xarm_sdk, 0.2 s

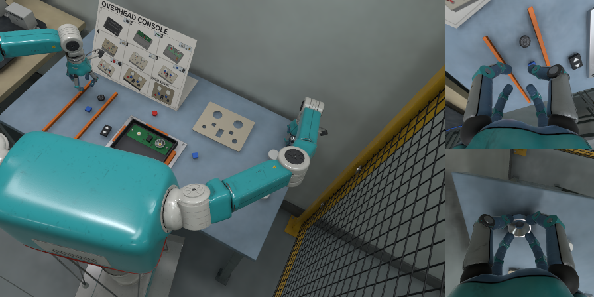R 525 -576 13, 1 1 -100, -64 77 0, 32, tips 0 -23 123, 22 0 122, 0 22 123, -23 0 122. L 484 255 108, -1 1 -100, 6 -100 -1, 40, tips 0 27 123, 26 0 123, 0 -27 123, -26 0 123. Base. Camera -267 -319 1166, 50 1 -86, 21 -97 12
right.set_servo_cartesian([525.1, -575.7, 12.7, -180.0, 0.5, -140.1])
right.set_gripper_position(213)
right.move_thumb(0.0, -22.8, 122.9)
right.move_index(22.2, 0.0, 122.0)
right.move_middle(0.0, 22.1, 123.0)
right.move_ring(-23.1, 0.0, 121.9)
left.set_servo_cartesian([484.1, 255.2, 107.8, -179.3, 0.6, 3.5])
left.set_gripper_position(269)
left.move_thumb(0.0, 26.6, 122.8)
left.move_index(26.2, 0.0, 122.8)
left.move_middle(0.0, -26.7, 123.1)
left.move_ring(-26.3, 0.0, 123.2)
base.move(0.0, 0.0, 0.0)

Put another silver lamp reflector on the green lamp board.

right.set_servo_cartesian([524.7, -576.2, 40.2, -179.9, 0.5, -140.1])
right.set_gripper_position(112)
right.move_thumb(0.0, -11.7, 118.3)
right.move_index(8.9, 0.0, 116.5)
right.move_middle(0.0, 5.9, 116.2)
right.move_ring(-9.9, 0.0, 116.4)
left.set_servo_cartesian([484.2, 255.4, 107.8, -179.3, 0.6, 3.5])
left.move_thumb(0.0, 26.7, 122.7)
left.move_index(26.3, 0.0, 122.8)
left.move_middle(0.0, -26.8, 123.1)
left.move_ring(-26.4, 0.0, 123.2)
base.move(-0.2, 0.0, 0.0)
